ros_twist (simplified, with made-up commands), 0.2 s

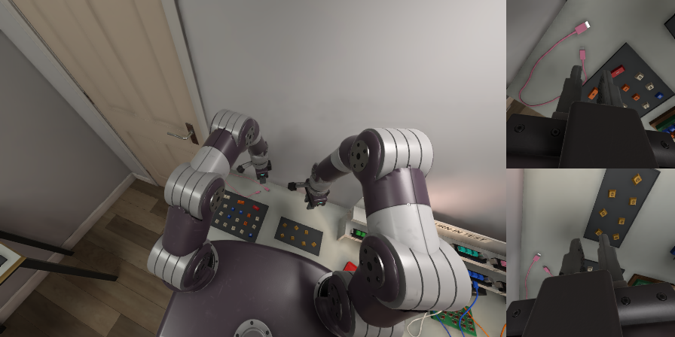R 384 -134 213, 1 -4 -100, -94 -34 0, 21. L 494 81 159, 4 -10 -99, -93 -38 0, 23. Base. Camera 14 16 907, 57 13 -81, 22 -97 0

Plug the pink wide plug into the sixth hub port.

right_twist: {linear: {x: -0.026, y: -0.015, z: -0.010}, angular: {x: 0.04, y: -0.01, z: -0.83}}
right_gripper: {position: 0.021}
left_twist: {linear: {x: 0.060, y: -0.021, z: -0.132}, angular: {x: -0.04, y: -0.02, z: -1.38}}
left_gripper: {position: 0.023}
cmd_vel: {linear: {x: 0.000, y: 0.000}, angular: {z: 0.00}}
